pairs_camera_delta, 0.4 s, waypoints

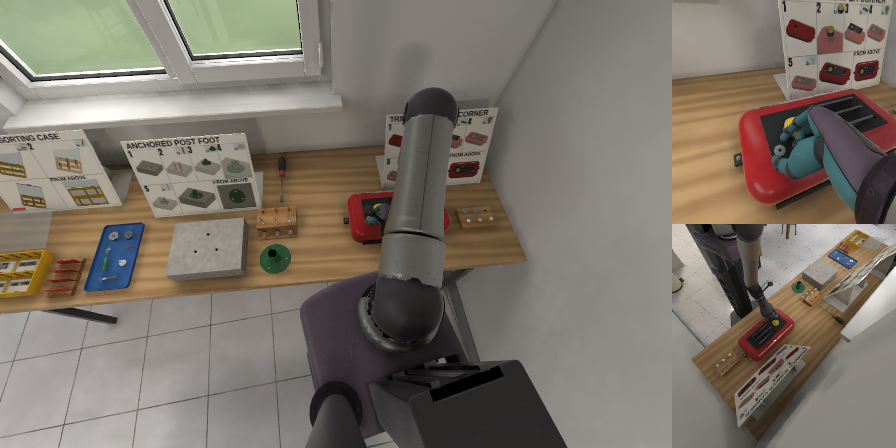R 125 -25 994, -45 15 88, 53 -75 40, 15, tips 15 26 124, 15 68 125, 6 44 73, -10 41 65, -21 39 58. Base. Camera 955, 0 -47 -88

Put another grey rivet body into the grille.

position x=+46 y=-17 z=-19 rotation rx=+0.0 ry=+0.9 rz=+1.5 grip=+1 thumb thumb_x=+0 thumb_y=-1 thumb_z=+0 index index_x=-1 index_y=+0 index_z=+0 middle middle_x=+0 middle_y=+0 middle_z=+1 ring ring_x=+0 ring_y=+0 ring_z=+1 little little_x=+0 little_y=+0 little_z=+1
